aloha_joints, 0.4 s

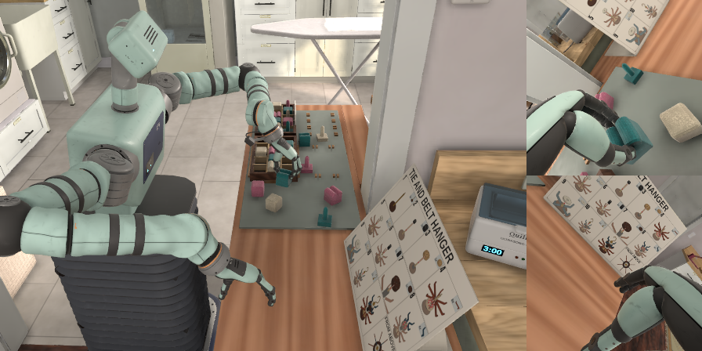R joints 81 123 -81 130 -111 46 -154, 416 -418 144, 0 0 -100, 100 0 0, 81, tips 13 -10 103, 18 89 104, 3 90 105. L joints 80 58 -65 124 83 -92 97, 476 95 97, -7 0 -100, -96 29 7, 30, tips 13 -15 105, 18 -58 106, 3 -59 106. Torso joints 196. Base. Camera 516 -1000 849, -8 82 -57, 100 8 -3
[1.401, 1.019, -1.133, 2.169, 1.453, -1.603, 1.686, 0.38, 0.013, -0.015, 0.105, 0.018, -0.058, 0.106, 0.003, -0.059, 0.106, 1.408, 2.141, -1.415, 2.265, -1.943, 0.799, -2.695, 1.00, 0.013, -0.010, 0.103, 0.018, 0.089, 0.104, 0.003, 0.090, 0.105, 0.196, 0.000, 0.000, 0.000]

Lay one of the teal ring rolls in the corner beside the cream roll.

[1.307, 1.180, -1.031, 2.218, 1.575, -1.381, 1.189, 0.19, 0.013, -0.020, 0.104, 0.017, -0.056, 0.105, 0.004, -0.057, 0.105, 1.408, 2.140, -1.415, 2.265, -1.944, 0.800, -2.694, 1.00, 0.013, -0.010, 0.103, 0.018, 0.089, 0.104, 0.003, 0.090, 0.105, 0.196, 0.000, 0.000, 0.000]
